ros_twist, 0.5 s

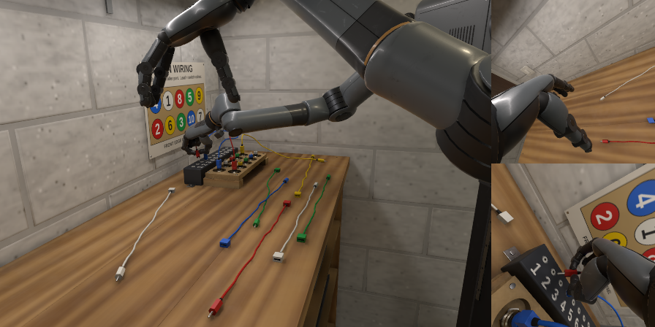R 653 -492 946, 3 -44 -90, 97 -22 14, 0, tips 15 34 107, 25 55 109, 6 45 63, -14 43 57. L 587 152 1189, 0 0 -100, -100 0 0, 96, tips 17 13 122, 29 -106 123, 6 -107 125, -18 -107 121. Base. Camera 531 669 1226, -4 -96 -27, -100 4 -2

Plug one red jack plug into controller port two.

right_twist: {linear: {x: 0.005, y: 0.006, z: -0.013}, angular: {x: -0.20, y: -0.17, z: -0.08}}
right_gripper: {position: 0.000}
right_thumb: {thumb_x: 0.000, thumb_y: 0.000, thumb_z: 0.000}
right_index: {index_x: 0.000, index_y: 0.000, index_z: 0.000}
right_middle: {middle_x: 0.000, middle_y: 0.000, middle_z: 0.000}
right_ring: {ring_x: 0.000, ring_y: 0.000, ring_z: 0.000}
left_twist: {linear: {x: 0.000, y: 0.000, z: 0.000}, angular: {x: 0.00, y: 0.00, z: 0.00}}
left_gripper: {position: 0.096}
left_thumb: {thumb_x: 0.000, thumb_y: 0.000, thumb_z: 0.000}
left_index: {index_x: 0.000, index_y: 0.000, index_z: 0.000}
left_middle: {middle_x: 0.000, middle_y: 0.000, middle_z: 0.000}
left_ring: {ring_x: 0.000, ring_y: 0.000, ring_z: 0.000}
cmd_vel: {linear: {x: 0.000, y: 0.000}, angular: {z: 0.000}}
